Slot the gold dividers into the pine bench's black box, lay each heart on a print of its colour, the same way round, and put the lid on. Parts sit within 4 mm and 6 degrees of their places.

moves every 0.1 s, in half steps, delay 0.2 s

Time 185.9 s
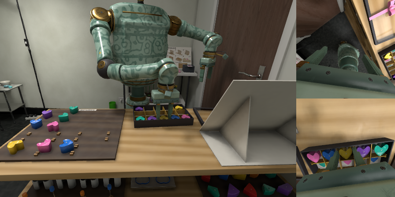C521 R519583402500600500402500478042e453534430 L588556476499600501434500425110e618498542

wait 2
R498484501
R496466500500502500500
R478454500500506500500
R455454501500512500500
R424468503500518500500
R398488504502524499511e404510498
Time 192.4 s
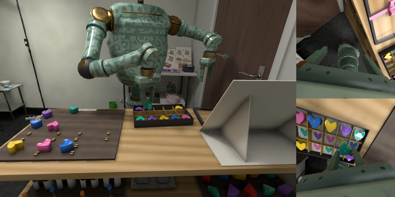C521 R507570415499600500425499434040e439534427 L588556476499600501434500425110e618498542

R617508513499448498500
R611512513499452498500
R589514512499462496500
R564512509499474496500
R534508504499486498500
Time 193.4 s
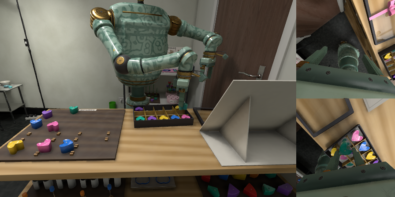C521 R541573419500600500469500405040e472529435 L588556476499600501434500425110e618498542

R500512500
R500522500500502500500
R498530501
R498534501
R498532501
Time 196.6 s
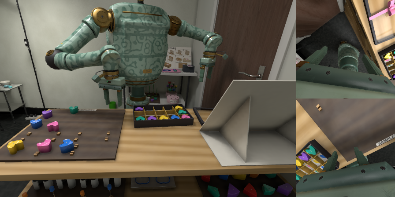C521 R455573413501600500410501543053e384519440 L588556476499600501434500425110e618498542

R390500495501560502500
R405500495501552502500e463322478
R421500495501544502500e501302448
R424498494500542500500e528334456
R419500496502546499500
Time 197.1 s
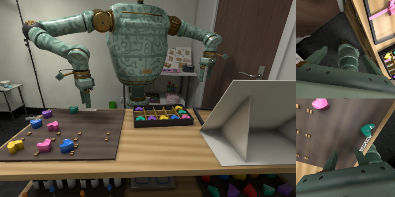C521 R426573412500600500447500584053e370479439 L588556476499600501434500425110e618498542

R397500492500558500500
R382506492500564500500
R385512493500564500500
R400514493500556500500
R427512495500540500500
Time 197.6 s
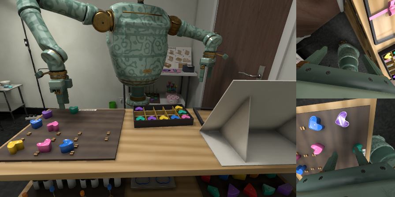C521 R400574410500600500494500600053e374457438 L588556476499600501434500425110e618498542

R459508499500522500500
R483504500501510502500
hold
hold
R501498502
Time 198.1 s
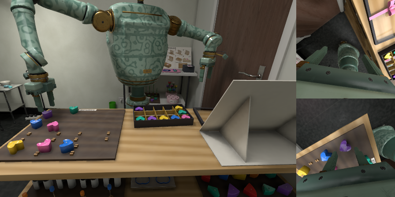C521 R386576409501600500521500598053e374457439 L588556476499600501434500425110e618498542

R501502502
R500510500
R500518500
R500520500
R500518500
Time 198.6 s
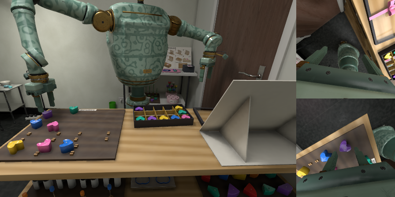C521 R386577409500600500521500598053e373458439 L588556476499600501434500425110e618498542

R498514501
R500510500
R500504500
hold
hold
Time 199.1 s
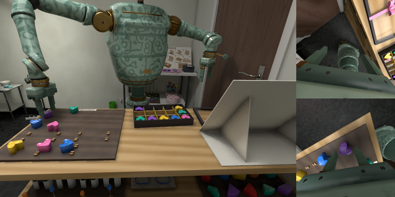C521 R386582409500600500520500598053e372463439 L588556476499600501434500425110e618498542

R500498500500500500485
hold
R500500500
hold
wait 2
R501484502
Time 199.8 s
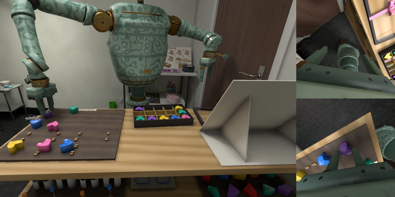C521 R386582409500600500520500598040e372462439 L588556476499600501434500425110e618498542

R501466502
R507448501500494500500
R520442503500486500500
R549456504500470500500
R578480505500454500500
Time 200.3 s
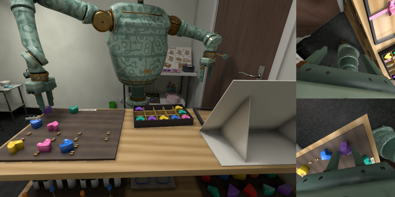C521 R387574409500600500517500598040e374456439 L588556476499600501434500425110e618498542

R599494505500440500500
R615500507499430498500
R622502509501426497500
R618502508502430499500
R588498505500446500500e464630517
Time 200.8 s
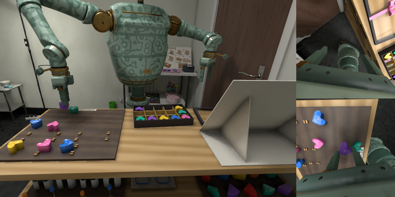C521 R415570411500600501460500592040e375459435 L588556476499600501434500425110e618498542

R556496501497464499500e459664553
R550498501497470499500e481664549
R551500503499470498500e510630524
R560502504500464500500e529606503
R584502505500450500500
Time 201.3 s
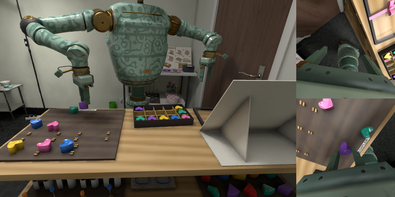C521 R431570412500600500431500573040e369491442 L588556476499600500434500425110e618498542

R608500506500436500500
R621498507498428501500
R621498507497426499500
R619498506499426498500e610564462
R617498507499428498500e616552466
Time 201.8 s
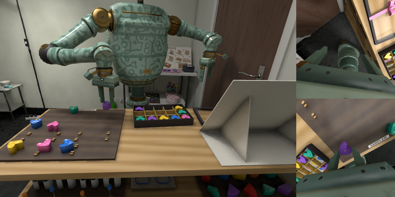C521 R458570413500600500403499526040e386519437 L588556476499600501434500425110e618498542

R620498508499426498500e619540469
R620500510498426501500e620530477
R620500508498428501500e620524486
R618500508499430498500e620518497
R620502508501428497500e620516508
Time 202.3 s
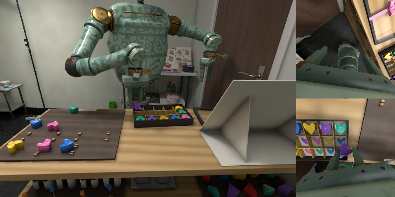C521 R493570415499600500412499453040e424533427 L588556476499600501434500425110e618498542

R615506507499430498500e615512518
R611510507499432498500e610508527
R596514509499440498500e594504529
R569512506499458498500e565500523
R540510503499476498500
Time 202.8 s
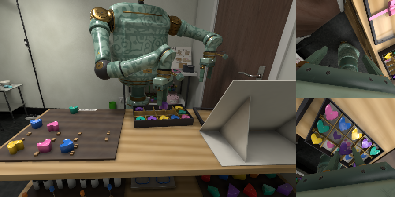C521 R521572417499600500453500412040e450535430 L588556476499600501434500425110e618498542

R517506500501490497500
hold
R497500499499500498500
hold
hold
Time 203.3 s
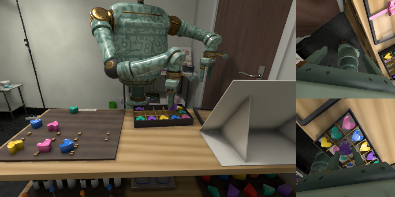C521 R529573418500600500469500405040e460534433 L588556476499600501434500425110e618498542

hold
R498502501
R498510501500502500500
R498520501
R498530501
R499534503
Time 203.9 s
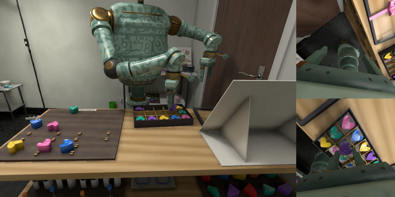C521 R528575418500600500468500405040e460535434 L588556476499600501434500425110e618498542

R499530503
R500520500
R500512500
R500506500500500500505
R500502500
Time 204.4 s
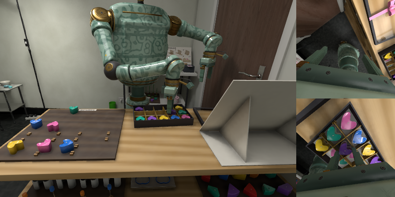C521 R528582418500600500468500405040e459537436 L588556476499600501434500425110e618498542

hold
hold
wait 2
R498484501
R493468499500504500500
R478456494500512500500
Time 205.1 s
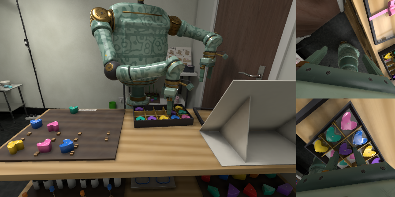C521 R528582418500600500468500405045e459537436 L588556476499600501434500425110e618498542

R456452488500524500500e465498484
R427468480500540500500e437504482
R401488473500554500508e411506482
R386498468503562501500e397504486
R379500467503566501500e390498489
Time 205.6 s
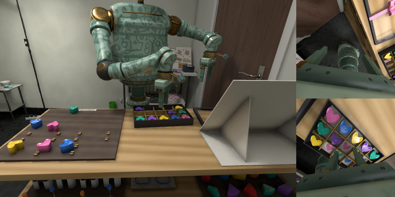C521 R517573415500600499448500415045e451536432 L588556476499600501434500425110e618498542

R380500469501568502500e390492495
R381500468501568502500e392486500
R381500466503566501500e393480509
R379502467503566501500e396476514
R380500469501566502500e400472519
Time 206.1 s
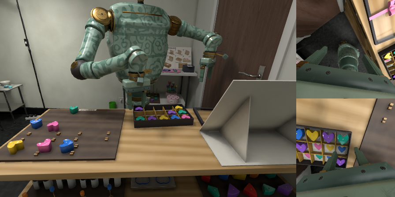C521 R486573406500600500408500460053e423536430 L588556476499600501434500425110e618498542

R381500468501566502500e406468523
R383500467500564500500e414464526
R381500466500566500500e417460529
R381500468501564502500e426458530
R381500468501566502500e432456530
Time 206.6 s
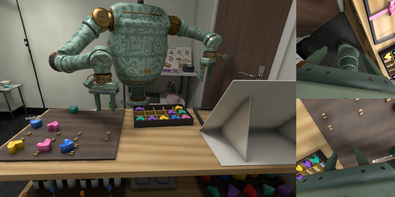C521 R454573397501600500402501520053e396528436 L588556476499600501434500425110e618498542

R381502468500566500500e439456531
R384506469500564500500e451462528
R388510470501560502500e463470526
R401514473501554502500e476480521
R427514480501540502500
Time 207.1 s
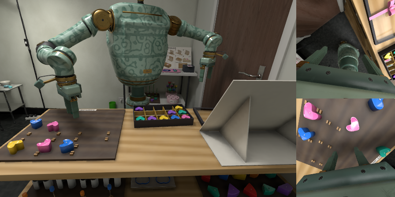C521 R419574387501600500436500576053e377515446 L588556476499600501434500425110e618498542

R457510489499524503500
R479504496499512503500
hold
hold
hold
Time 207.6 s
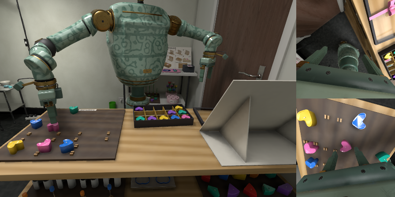C521 R408576384500600500454500589053e375513448 L588556476499600501434500425110e618498542

R503510501500498500500
R503518501
R501522502
R501520502
R501518502
R500512500
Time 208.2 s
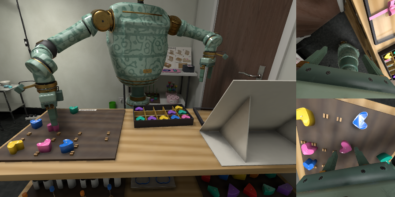C521 R408579384500600500453500588053e376515448 L588556476499600501434500425110e618498542

hold
hold
R501500502500498500485
hold
hold
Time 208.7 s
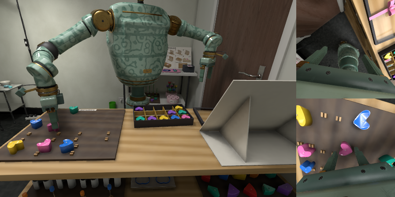C521 R408582384500600500453500588053e377517448 L588556476499600501434500425110e618498542

hold
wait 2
R500484500
R501466502
R508448503e485472495
R520442507
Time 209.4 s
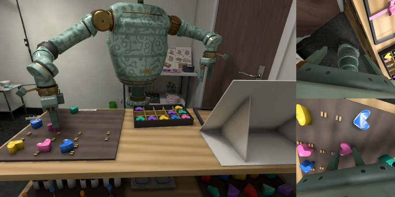C521 R409580384500600500452500588039e375515448 L588556476499600501434500425110e618498542

R546456514
R573478520
R595492526e527522476
R608498532e539536473
R613498534501498497500e548540470
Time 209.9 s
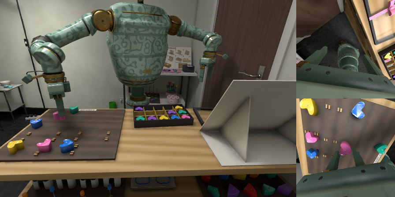C521 R421570388499600500452500588039e377512443 L588556476499600501434500425110e618498542

R615498533e556542467
R615498533500498500500e566542465
R615500533500498500500e572540464
R614498532499498498500e577536467
R612498532e582532469
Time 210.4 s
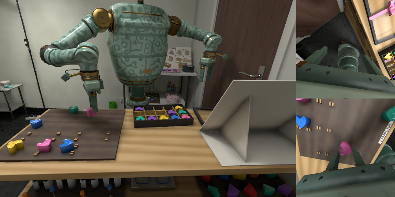C521 R448570396499600500451499587039e389521436 L588556476499600501434500425110e618498542

R613498534502498499500e589528470
R610500533502498499500e593524473
R612500532499498498500e595520479
R615500533499498498500e601516483
R611500535500498500500e602512491
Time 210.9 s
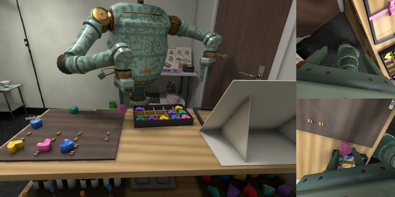C521 R481570405500600501450499586039e417530427 L588556476499600501434500425110e618498542

R611504535500498500500e603512499
R608508532499498498500e601512509
R596514528499498498500
R568512520
R542508513
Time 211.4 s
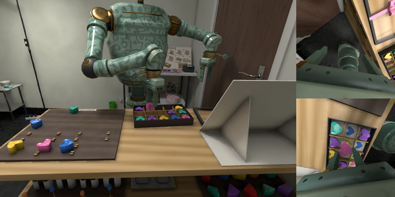C521 R508571413499600500448499585039e440533426 L588556476499600501434500425110e618498542

R517502506
hold
R498500501
hold
hold
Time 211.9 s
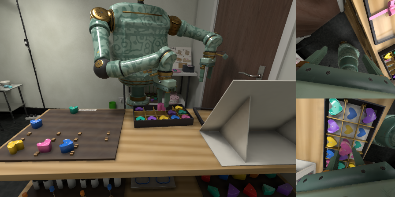C521 R519573416500600500448500585039e450533428 L588556476499600501434500425110e618498542

hold
R500510500500498500500
R501522502500496500500
R501530502
R500532500
R498530501
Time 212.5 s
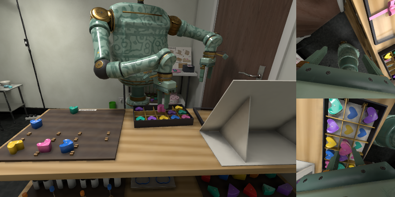C521 R519577417500600500446500584039e450535430 L588556476499600501434500425110e618498542

R498522501
R501512502
R501506502500500500506
hold
hold
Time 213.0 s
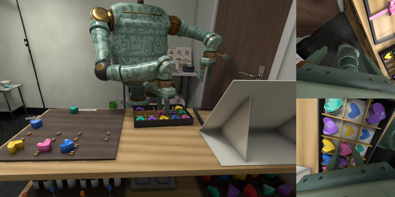C521 R519583417500600500446500584039e449537432 L588556476499600501434500425110e618498542

hold
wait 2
R497484499
R495466498e497494493
R478454489
R457454479500498500500
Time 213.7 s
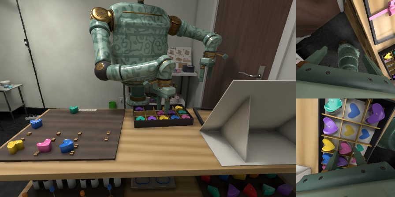C521 R519579416500600500446500584045e449536431 L588556476499600501434500425110e618498542

R427470463500496500500
R404488450500496500507e417492486
R392498447502496499500e408496496
R386500442500494500500e405492500
R386500442501494502500e409488504
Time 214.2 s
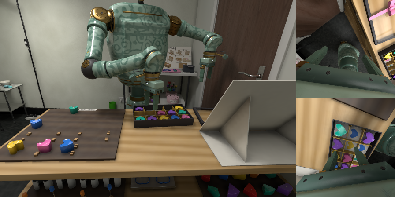C521 R502573408501600500444500583052e436533427 L588556476499600501434500425110e618498542

R389500444501496502500e417484508
R386500442500496500500e418480511
R386500442498494501500e425480513
R385500441498494501500e432478514
R386500442501496502500e441478513
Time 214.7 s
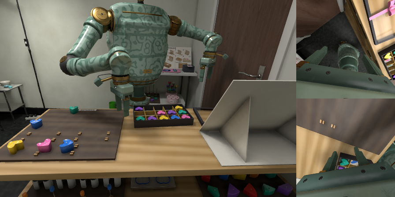C521 R468573391501600500439500579052e408529429 L588556476499600501434500425110e618498542

R386500442501496502500e447476513
R387500444498494501500e453476512
R387498444498494501500e461478511
R384498443
R389500444500496500500
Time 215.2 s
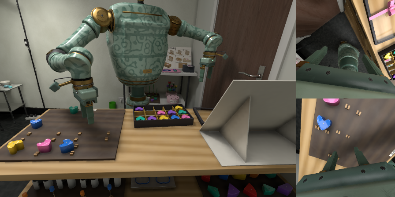C521 R441573376500600500436500577052e396524432 L588556476499600501434500425110e618498542

R388500442498494501500
R385502441498494501500
R388506442498494501500
R397510447499494503500
R407514451499496503500
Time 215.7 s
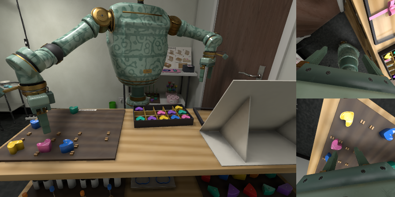C521 R410573361501600501433500574052e391518431 L588556476499600501434500425110e618498542

R432514465
R459510480498498501500
R483502490
R496500495
hold
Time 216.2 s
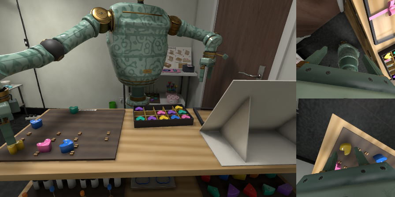C521 R391576352501600501430500572052e398513423 L588556476499600501434500425110e618498542

hold
hold
hold
R501508502
R501516502
R500520500
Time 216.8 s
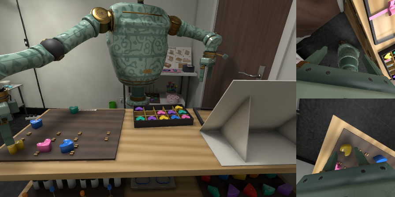C521 R391577351500600500430500572052e398513423 L588556476499600501434500425110e618498542

R500520500
R500516500
R498510501
hold
hold
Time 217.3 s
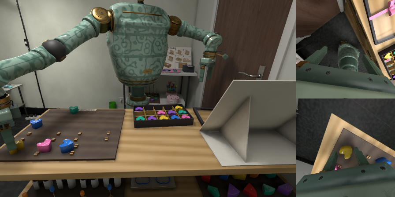C521 R391581352501600500430500572052e400514422 L588556476499600501434500425110e618498542

hold
R500500500500500500485
hold
hold
hold
hold
